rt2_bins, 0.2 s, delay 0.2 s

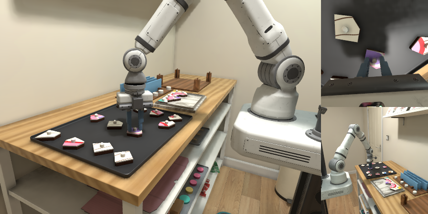R 471 301 911, 0 0 -100, -67 -74 0, 26. Base. Camera 107 847 1200, 42 -85 -31, -89 -45 4

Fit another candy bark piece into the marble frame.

0 128 128 128 128 128 128 255 128 128 128
